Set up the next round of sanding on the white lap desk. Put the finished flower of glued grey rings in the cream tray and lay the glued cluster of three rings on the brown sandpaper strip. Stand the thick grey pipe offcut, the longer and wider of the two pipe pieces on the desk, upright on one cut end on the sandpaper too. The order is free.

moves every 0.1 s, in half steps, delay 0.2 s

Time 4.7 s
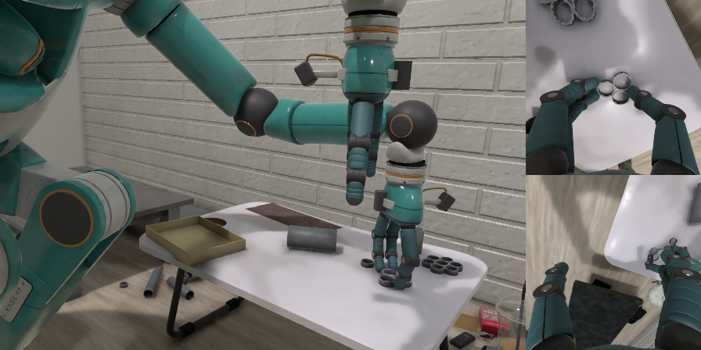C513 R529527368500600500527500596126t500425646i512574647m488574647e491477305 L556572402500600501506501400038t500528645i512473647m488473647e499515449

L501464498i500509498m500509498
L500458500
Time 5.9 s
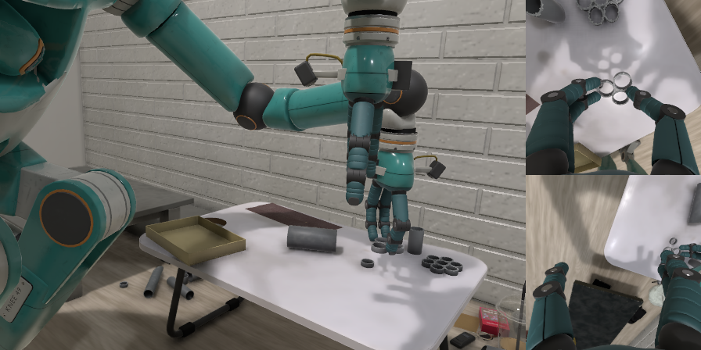C513 R529527368500600500527500596126t500425646i512574647m488574647e491477305 L552559412500600501506501400036t500527645i512474646m488474646e496512460

L463490595e452476584
L462494597
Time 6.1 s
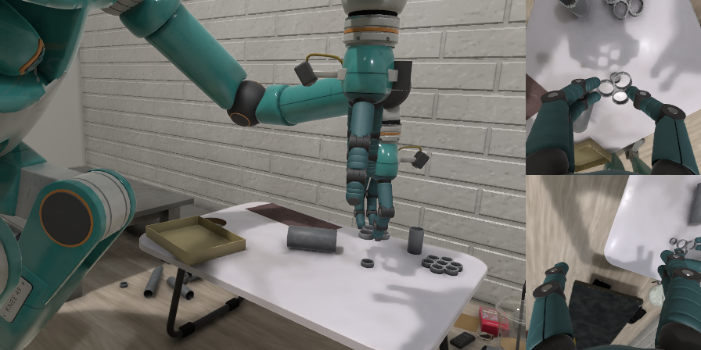C513 R529527368500600500527500596126t500425646i512574647m488574647e491477305 L548558421500600501506501400036t500527645i512474646m488474646e491510468

L462496597
L462494597
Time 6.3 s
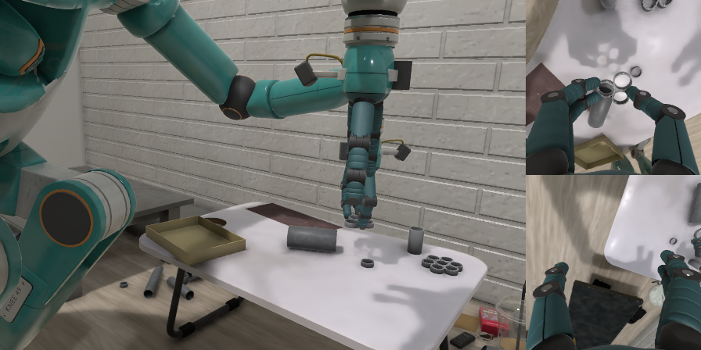C513 R529527368500600500527500596126t500425646i512574647m488574647e491477305 L544557432500600501506501400036t500527645i512474646m488474646e486508477

L462494597
L463498599
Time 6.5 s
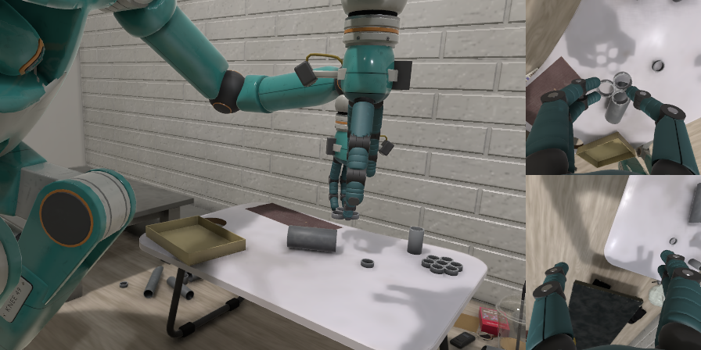C513 R529527368500600500527500596126t500425646i512574647m488574647e491477305 L540556442500600501506501400036t500527645i512474646m488474646e479505485

L464506598
L464518591
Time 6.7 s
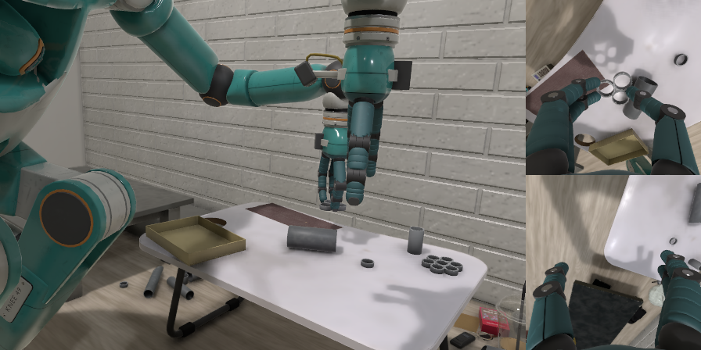C513 R529527368500600500527500596126t500425646i512574647m488574647e491477305 L537556450500600501506501400036t500527645i512474646m488474646e476503488

L469540574
L478556552
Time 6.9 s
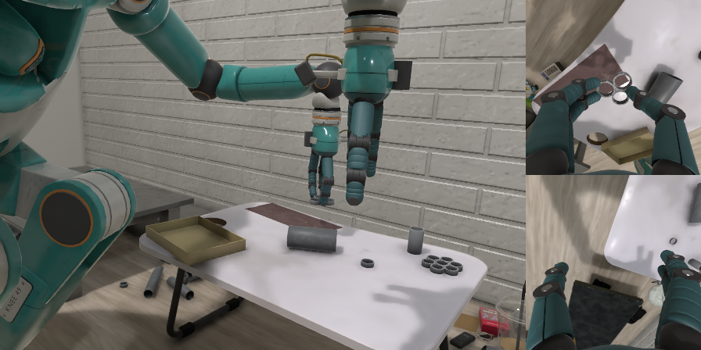C513 R529527368500600500527500596126t500425646i512574647m488574647e491477305 L532558463500600501506501400036t500527645i512474646m488474646e465499496

L488558528
L495548511
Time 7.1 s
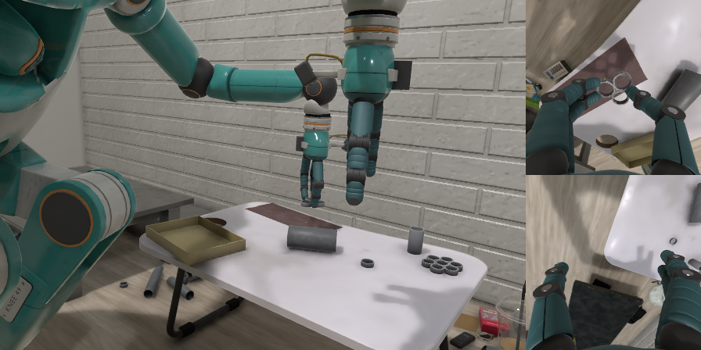C513 R529527368500600500527500596126t500425646i512574647m488574647e491477304 L530562468500600501506501400036t500527645i512474646m488474646e462499496

L499532502500498500500
L501518498
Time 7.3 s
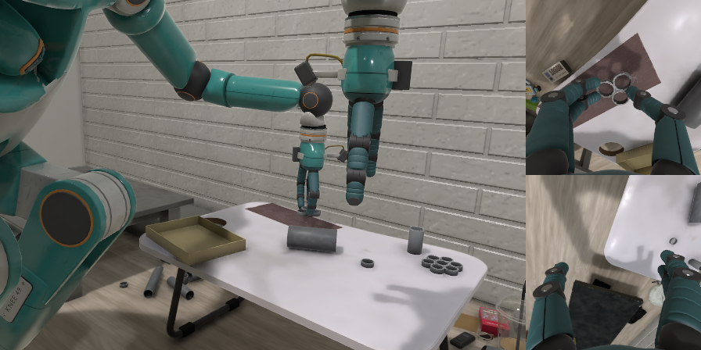C513 R529527368500600500527500596126t500425646i512574647m488574647e491477305 L529569470500600501506501400036t500527645i512474646m488474646e460501496

L501508498
hold
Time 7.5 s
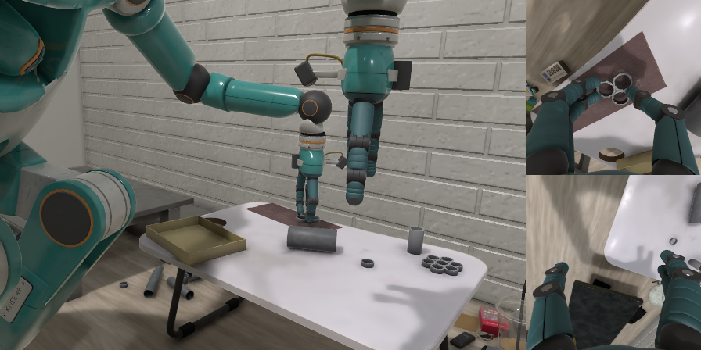C513 R529527368500600500527500596126t500425646i512574647m488574647e491477305 L529571470500600501507501400036t500527645i512474646m488474646e460502495

hold
hold
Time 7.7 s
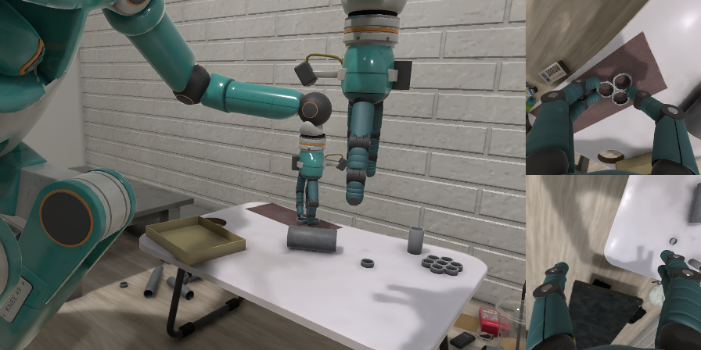C513 R529527368500600500527500596126t500425646i512574647m488574647e491477305 L529571470500600501507501400036t500527645i512474646m488474646e460503495

Lt500494499i500504499m500504499
Lt500499500i500501500m500501500
Lt500501500i500498500m500498500
Lt500502500i500497500m500497500
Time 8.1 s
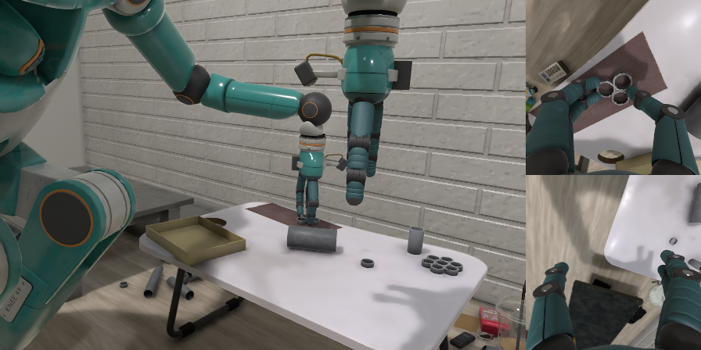C513 R529527368500600500527500596126t500425646i512574647m488574647e491477305 L529571470500600501507501400036t500527645i512474646m488474646e460503495

Lt500503500i500496500m500496500
Lt500505500i500495500m500495500
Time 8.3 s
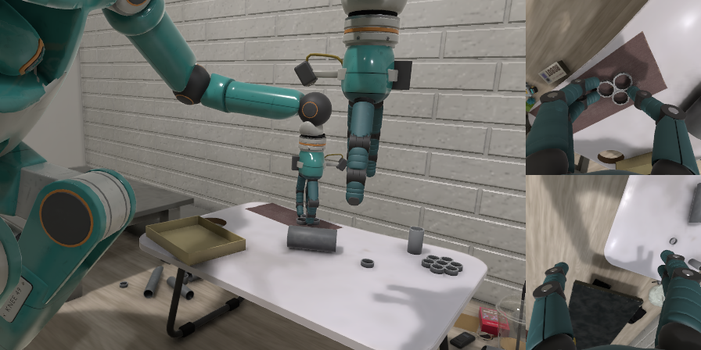C513 R529527368500600500527500596126t500425646i512574647m488574647e491477305 L529571470500600501507501400040t500529645i512472646m488472646e460503495

Lt500505500
Lm500497500
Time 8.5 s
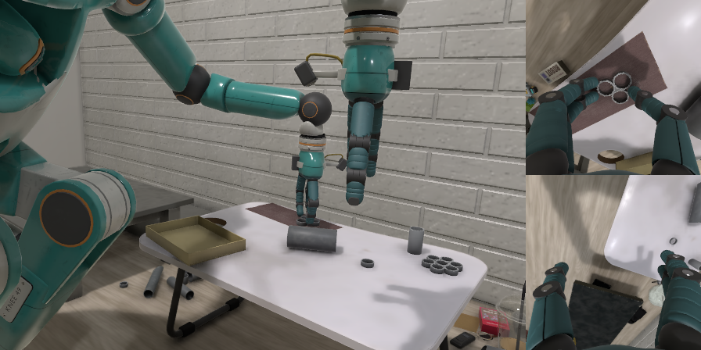C513 R529527368500600500527500596126t500425646i512574647m488574647e491477305 L529571470500600501507501400044t500531645i512470646m488470646e460503495

hold
hold
hold
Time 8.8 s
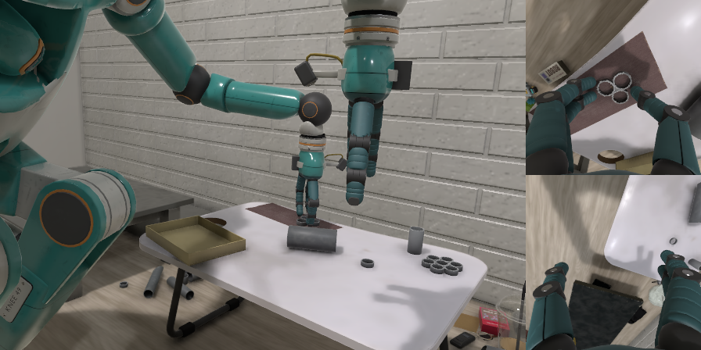C513 R529527368500600500527500596126t500425646i512574647m488574647e491477305 L529571470500600501507501400050t500534645i512467646m488467646e460503495

hold
L500482500
L503464497500502500500t500504500i500495500m500495500
L514448486500514500500t500510500i500490500m500490500
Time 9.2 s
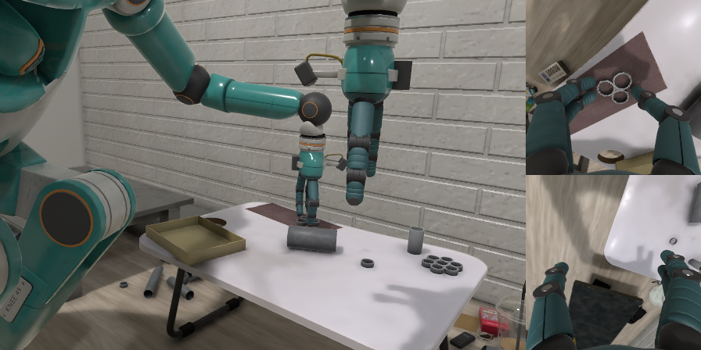C513 R529527368500600500527500596126t500425646i512574647m488574647e491477305 L529570470500600501507501400050t500534645i512467646m488467646e460502495

L526444474500526500500t500509500
L540454460500534500500
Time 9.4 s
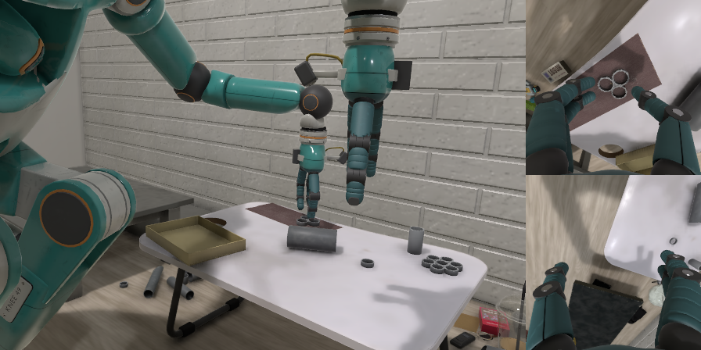C513 R529527368500600500527500596126t500425646i512574647m488574647e491477305 L531565469500600501503501400057t500538645i512464646m488463646e461500496

L550472452500538500500
L556488443500538500500
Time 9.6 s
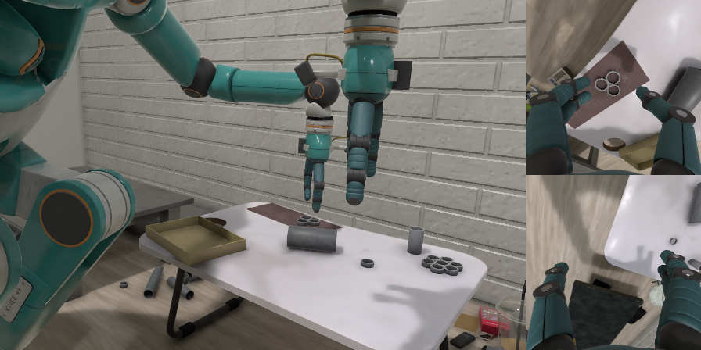C513 R529527368500600500527500596126t500425646i512574647m488574647e491477305 L535559465500600501490501400067t500543645i512459646m488458646e466498496

L557496441500538500500
L558500444500538500500
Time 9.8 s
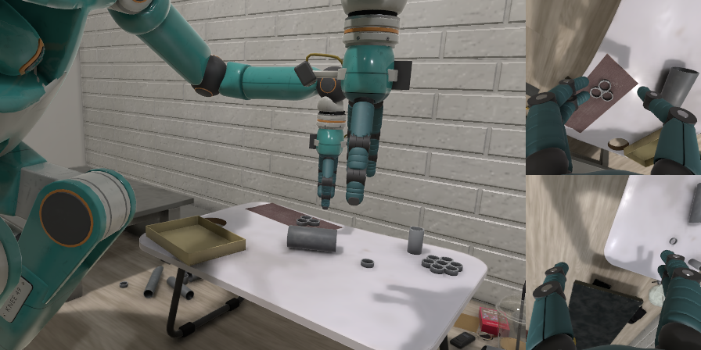C513 R529527368500600500527500596126t500425646i512574647m488574647e491477305 L541558459500600501476501403069t500543645i512458646m488458646e474498492

L558500444500538500500
L557502441498538499500
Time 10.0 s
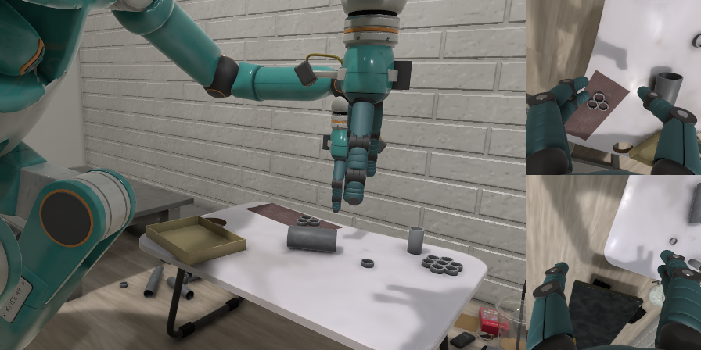C513 R529527368500600500527500596126t500425646i512574647m488574647e491477305 L545558454500600501466501406069t500544645i512458646m488458646e477498490

L557502441498538499500
L556502443500538500500
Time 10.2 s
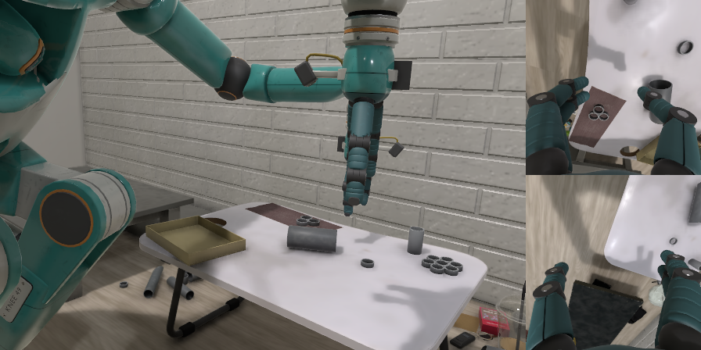C513 R529527368500600500527500596126t500425646i512574647m488574647e491477305 L552558448500600501453501412069t500544645i512458646m488458646e484499485

L556500443500538500500
L557500441498538499500
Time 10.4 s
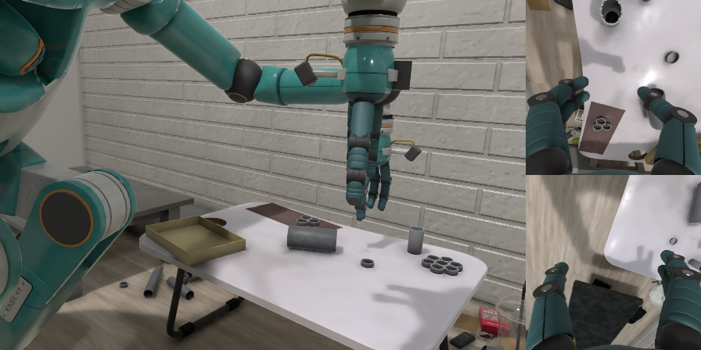C513 R529527368500600500527500596126t500425646i512574647m488574647e491477305 L559558440500600501438501422069t500544645i512458646m488458646e493500476

L557500441499538497500
L557502441501538498500
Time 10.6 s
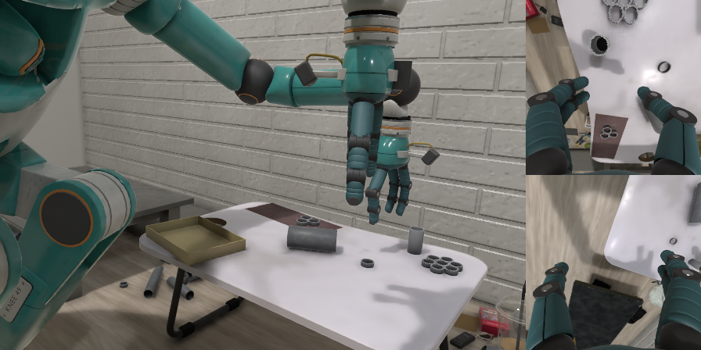C513 R529527368500600500527500596126t500425646i512574647m488574647e491477305 L564558436500600501430501429069t500544645i512458646m488458646e496500473

L556504443500538500500
L555512445500538500500
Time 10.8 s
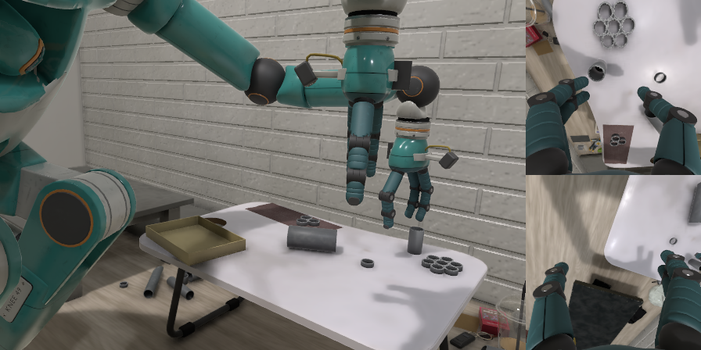C513 R529527368500600500527500596126t500425646i512574647m488574647e491477305 L571558428501600501418501442069t500544645i512458646m488458646e505500462

L552522448499536497500
L538536462499532497500
